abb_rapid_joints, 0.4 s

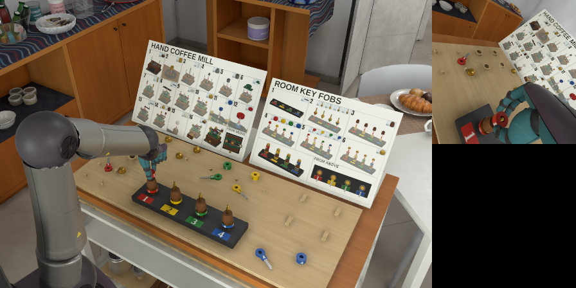R joints -2 8 19 118 35 23 -55, 443 205 937, 1 1 -100, 69 72 2, 19, tips 15 28 124, 24 61 125, 6 63 125, -10 42 56, -22 42 51. Torso joints 585. Base. Camera -104 -610 1783, 56 55 -61, 69 -72 -1
MoveAbsJ [-1.6,8.0,19.1,118.2,35.4,23.4,-55.2], vmax, fine, tool0;
g_MoveTo 18.9;
Set_thumb [15.2,28.1,124.0];
Set_index [24.3,61.4,125.3];
Set_middle [5.8,62.6,125.1];
Set_ring [-10.4,42.3,55.7];
Set_little [-22.1,41.9,50.8];
Set_torso [585.2];
Set_base [0.0,0.0,0.0];

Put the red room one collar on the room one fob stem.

MoveAbsJ [-0.9,9.3,19.8,119.2,37.3,21.5,-57.8], vmax, fine, tool0;
g_MoveTo 4.4;
Set_thumb [16.9,47.3,117.7];
Set_index [22.1,52.4,121.9];
Set_middle [5.4,53.0,121.3];
Set_ring [-10.6,42.5,55.6];
Set_little [-21.7,41.9,50.6];
Set_base [0.0,0.1,0.0];
